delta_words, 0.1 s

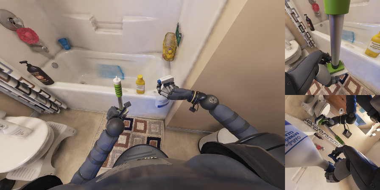R 121 388 351, -47 0 88, -88 0 -47, 57, tips 16 11 124, 24 83 125, 7 83 125, -10 43 56, -22 42 51. L -139 565 267, 26 89 37, 82 0 -58, 48, tips 15 -15 124, 21 -78 125, 4 -77 126, -12 -77 122, -28 -89 109. Base. Head -10 54. Camera 1191, 0 81 59, 100 0 0

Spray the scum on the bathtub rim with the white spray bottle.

R left 1 down 19 tipaway 0 close 15t495510499i499493500m500498500r500500499l501499500 L down 20 near 1 tipaway 0 close 15t503464490i500522495m501511498r500503500l500500500 B500500500
